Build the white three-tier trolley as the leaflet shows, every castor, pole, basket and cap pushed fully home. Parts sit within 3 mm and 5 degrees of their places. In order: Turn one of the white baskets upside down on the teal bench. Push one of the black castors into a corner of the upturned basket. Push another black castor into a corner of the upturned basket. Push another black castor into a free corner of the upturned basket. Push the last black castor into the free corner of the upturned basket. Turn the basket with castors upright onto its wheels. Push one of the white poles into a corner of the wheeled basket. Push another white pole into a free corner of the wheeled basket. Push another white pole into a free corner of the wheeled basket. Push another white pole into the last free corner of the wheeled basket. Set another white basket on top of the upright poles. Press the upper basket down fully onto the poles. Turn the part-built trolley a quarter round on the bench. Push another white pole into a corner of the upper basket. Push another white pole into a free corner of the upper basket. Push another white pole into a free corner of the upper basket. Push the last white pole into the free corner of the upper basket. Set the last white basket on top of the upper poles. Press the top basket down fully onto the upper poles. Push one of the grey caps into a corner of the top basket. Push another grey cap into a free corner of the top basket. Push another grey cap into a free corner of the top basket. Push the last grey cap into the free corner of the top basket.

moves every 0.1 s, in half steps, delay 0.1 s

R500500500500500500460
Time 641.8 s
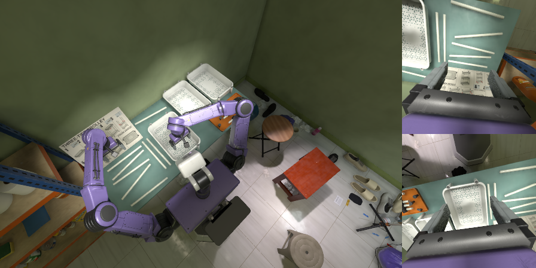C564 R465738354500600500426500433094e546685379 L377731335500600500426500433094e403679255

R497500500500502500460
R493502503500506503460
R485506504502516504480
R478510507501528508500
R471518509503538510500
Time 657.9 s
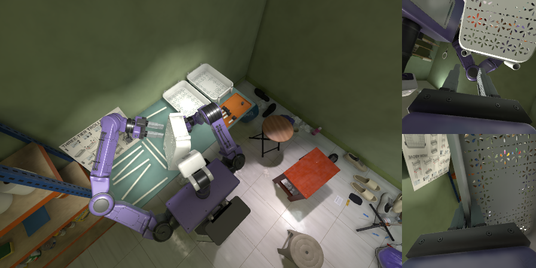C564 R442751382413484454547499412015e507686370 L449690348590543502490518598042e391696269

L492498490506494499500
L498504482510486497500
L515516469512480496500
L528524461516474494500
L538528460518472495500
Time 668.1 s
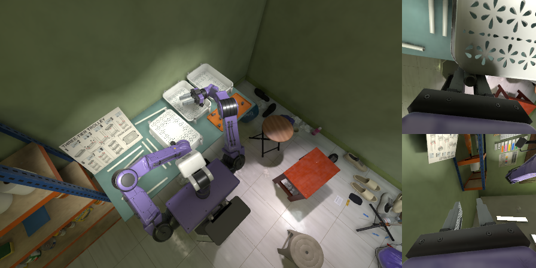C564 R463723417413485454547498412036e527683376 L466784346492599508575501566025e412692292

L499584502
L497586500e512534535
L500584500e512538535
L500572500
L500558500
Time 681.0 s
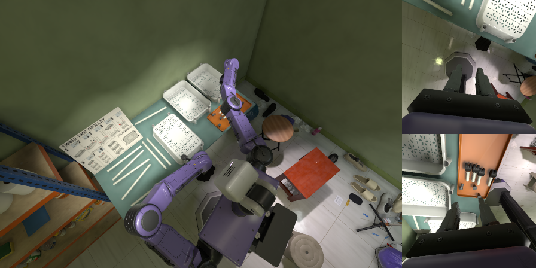C564 R540756455487597478587500451044e537692385 L490746317487599509560501580033e450652255

B500500435
B500500447
L501498498 B500500462
R498498499 B500500479
R493498500 L496500499 B506500494
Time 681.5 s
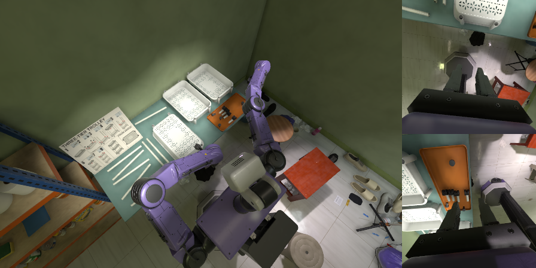C564 R581756452482597481576501434044e563692383 L504747327489599511576501565033e452653274

R490498500 L494500498500498500500 B520500501
B537500502
B548500501
B551500501
B545500501
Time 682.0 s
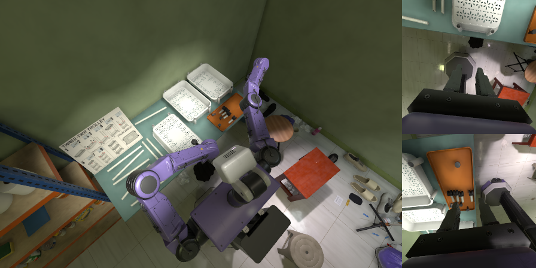C564 R574755459482597481575501434044e556692392 L496746335489599512576501565033e444652284

L502498497 B531500500
hold
hold
hold
hold
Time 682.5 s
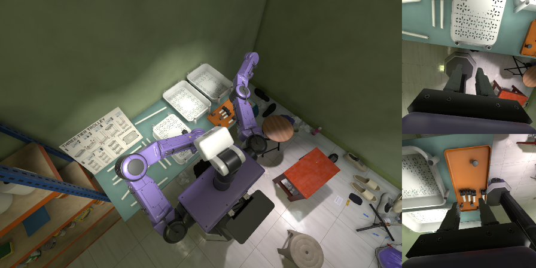C564 R564756470483597481575500434044e547692401 L487747346489599511576501565033e435652293

hold
hold
hold
hold
hold
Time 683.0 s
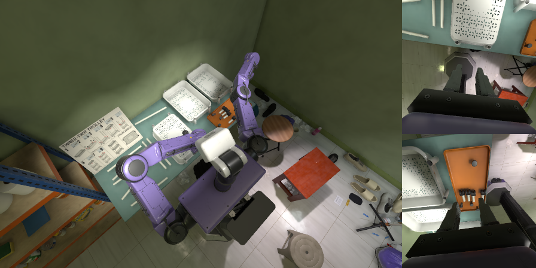C564 R564756470483597481575500434044e547692401 L487747346489599511576501565033e435652293

hold
hold
R496506499500500500540
R490512493501500498540
R477528484505500496540
